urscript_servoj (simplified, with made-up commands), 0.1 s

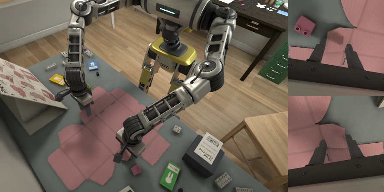R joints 87 17 -117 61 101 -57 48, 572 -122 38, 12 7 -99, -10 -99 -8, 46. L joints 84 18 -113 48 106 -60 21, 601 165 37, 10 -9 -99, -11 -99 8, 46. Torso joints 415. Base. Camera 764 325 699, -52 -33 -79, -58 81 5
right: servoj([1.5230, 0.3022, -2.0461, 1.0596, 1.7549, -0.9920, 0.8411])
right: rq_move(148)
left: servoj([1.4630, 0.3082, -1.9783, 0.8299, 1.8414, -1.0492, 0.3719])
left: rq_move(148)
set_torso([0.415])
set_base([0.000, 0.000, 0.0000])

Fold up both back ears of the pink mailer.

right: servoj([1.4880, 0.3111, -2.0448, 1.0410, 1.7433, -0.9668, 0.8236])
left: servoj([1.4225, 0.3013, -1.9655, 0.7793, 1.8413, -1.0341, 0.3321])
